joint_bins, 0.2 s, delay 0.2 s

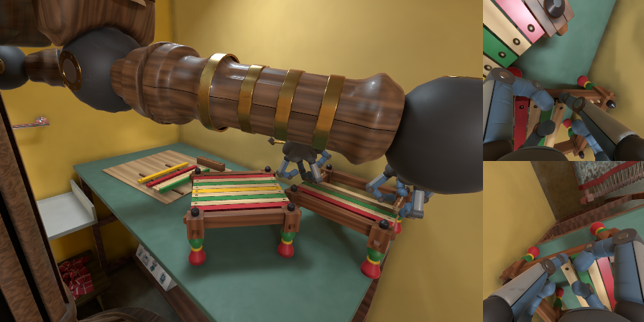R joints 89 85 -92 88 84 -83 -100, 569 -743 160, 8 -2 -100, -16 99 -4, 15, tips 0 0 179, 34 0 132, 0 34 132, -34 0 132. L joints -30 89 -100 55 74 -75 -45, 635 -443 161, 35 -7 -93, 65 73 19, 15, tips 0 0 179, 34 0 132, 0 -34 132, -34 0 132. Torso joints 310. Base. Camera -152 -633 517, 81 47 -37, 51 -86 3

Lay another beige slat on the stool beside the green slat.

128 128 128 128 128 128 128 1 128 128 128 128 128 128 128 128 128 128 128 128 128 128 128 128 128 128 128 1 128 128 128 128 128 128 128 128 128 128 128 128 128 128 128 128
